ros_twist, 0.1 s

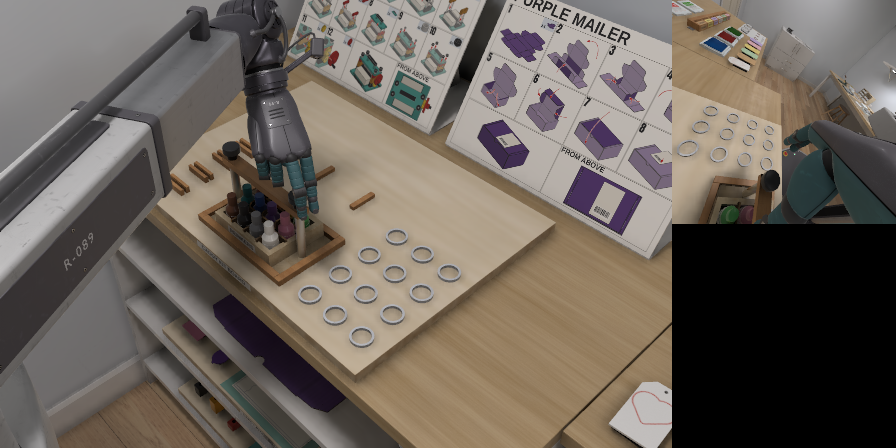R 528 371 170, 5 3 -100, -12 -99 -4, 93, tips 15 -10 122, 24 103 119, 6 105 123, -8 31 78, -18 32 70. Base. Camera 232 -449 868, 30 68 -67, 91 -42 -3

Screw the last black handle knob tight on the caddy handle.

twist: {linear: {x: -0.117, y: -0.081, z: 0.134}, angular: {x: 0.19, y: -0.27, z: 0.00}}
gripper: {position: 0.093}
thumb: {thumb_x: 0.000, thumb_y: 0.000, thumb_z: 0.000}
index: {index_x: 0.000, index_y: 0.000, index_z: 0.000}
middle: {middle_x: 0.000, middle_y: 0.000, middle_z: 0.000}
ring: {ring_x: 0.000, ring_y: 0.000, ring_z: 0.000}
little: {little_x: 0.000, little_y: 0.000, little_z: 0.000}
cmd_vel: {linear: {x: 0.000, y: 0.000}, angular: {z: 0.00}}
